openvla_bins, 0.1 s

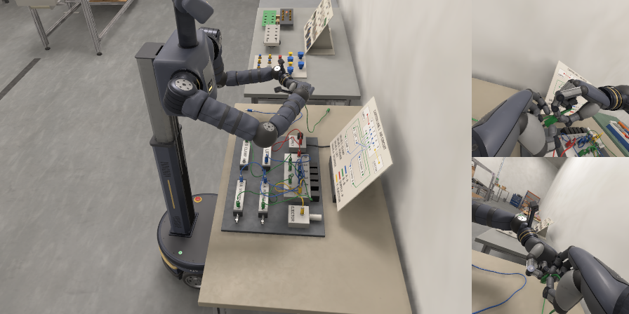R 297 -277 1860, 6 35 93, 34 -89 31, 0, tips 18 37 106, 19 55 108, 7 44 63, -10 42 56, -22 41 52. L 297 -267 1866, -9 84 -54, -99 0 16, 12, tips 17 -28 107, 17 -65 108, 7 -44 67, -10 -42 59, -22 -40 54. Base. Camera 1250, -4 -75 -66

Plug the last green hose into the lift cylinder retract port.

128 128 128 128 128 128 0 128 128 128 128 128 128 128 128 128 128 128 128 128 128 128 128 128 128 128 128 128 33 128 128 128 128 128 128 127 128 129 128 129 131 129 129 131 128 128 128
